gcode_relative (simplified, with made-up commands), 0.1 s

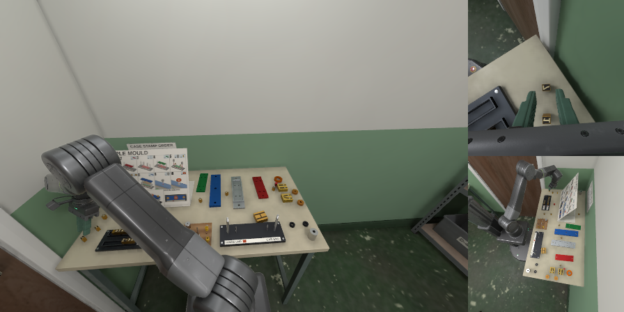R 351 578 51, -37 20 -91, 47 88 0, 28. Base. Camera -80 -3 678, 83 -6 -56, -7 -100 0

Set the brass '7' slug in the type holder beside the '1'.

G91 G1 X-2.2 Y1.1 Z-7.0 A-0.1 B0.1 C-0.4 S28.5
